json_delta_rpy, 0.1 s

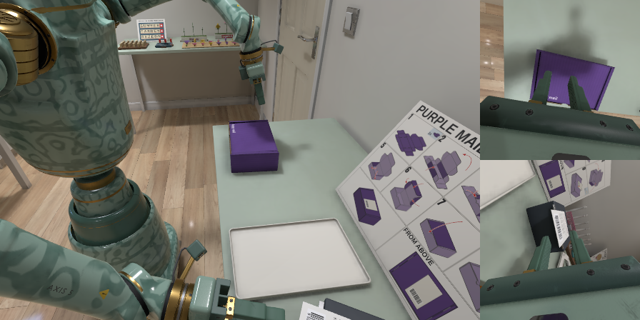R 492 -575 90, 97 -18 -19, 17 -8 98, 34. L 571 51 180, 23 0 -97, -3 -100 0, 30. Base. Camera 432 -745 505, 7 81 -58, 100 -9 -1

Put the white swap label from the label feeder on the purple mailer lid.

{"right": {"position": {"x": 8.2, "y": -1.4, "z": -2.6}}}
